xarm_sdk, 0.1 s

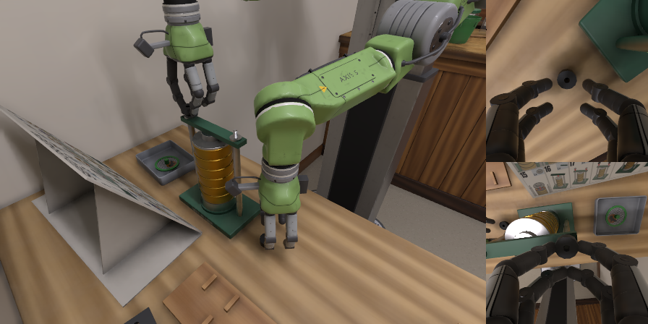R 580 -84 240, 0 0 -100, 0 -100 0, 23, tips 18 -20 146, 18 20 146, -18 6 142, -18 -6 142. L 573 143 42, 0 0 -100, -62 -78 0, 38, tips 19 27 147, 18 -27 147, -18 -27 146, -18 27 147. Camera 830 355 464, -51 -61 -60, -75 66 -3
right.set_servo_cartesian([579.7, -84.4, 240.3, 179.8, 0.2, 0.1])
right.set_gripper_position(158)
right.move_thumb(17.9, -19.7, 146.1)
right.move_index(18.4, 19.7, 146.1)
right.move_middle(-18.4, 6.3, 141.7)
right.move_ring(-18.4, -6.0, 141.7)
left.set_servo_cartesian([572.6, 142.8, 41.9, -179.9, 0.1, -38.7])
left.set_gripper_position(254)
left.move_thumb(18.7, 26.9, 147.0)
left.move_index(18.4, -26.8, 146.9)
left.move_middle(-18.4, -27.1, 146.4)
left.move_ring(-18.4, 26.8, 146.6)

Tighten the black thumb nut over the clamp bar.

right.set_servo_cartesian([582.6, -75.2, 240.4, 179.9, -0.1, -30.9])
right.set_gripper_position(57)
right.move_thumb(18.1, -5.9, 141.0)
right.move_index(18.4, 0.2, 138.9)
right.move_middle(-18.4, 1.3, 139.3)
right.move_ring(-18.4, -1.1, 139.3)
left.set_servo_cartesian([573.1, 142.7, 41.6, -179.9, 0.1, -38.7])
left.set_gripper_position(257)
left.move_thumb(18.7, 27.1, 147.0)
left.move_index(18.4, -27.0, 146.9)
left.move_middle(-18.4, -26.4, 147.1)
left.move_ring(-18.4, 27.2, 147.0)
